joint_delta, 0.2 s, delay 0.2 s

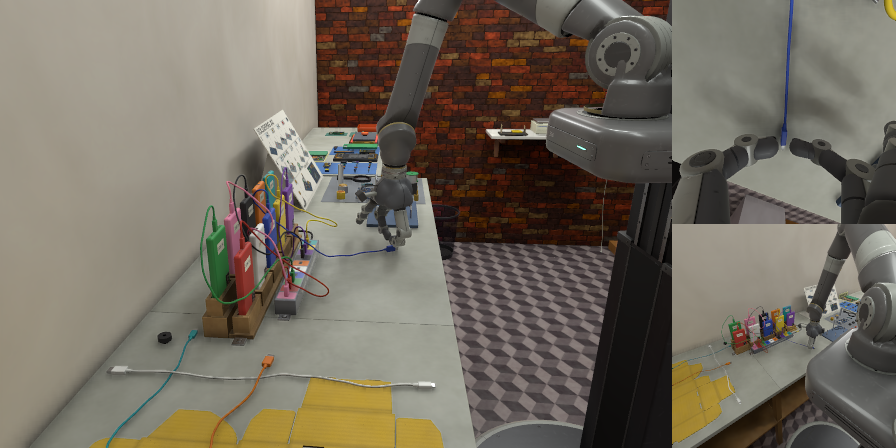R joints 47 56 11 112 -55 17 72, 437 -299 831, 2 -6 -100, 37 -93 6, 12, tips 0 -19 158, 30 124 157, 0 17 160, -30 125 157. Torso joints 909. Base. Camera 583 951 1338, 0 -94 -34, -100 1 -1

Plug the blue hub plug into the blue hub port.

R475513473502496470523499t500500500i500500500m500501500r500499500 B500500500
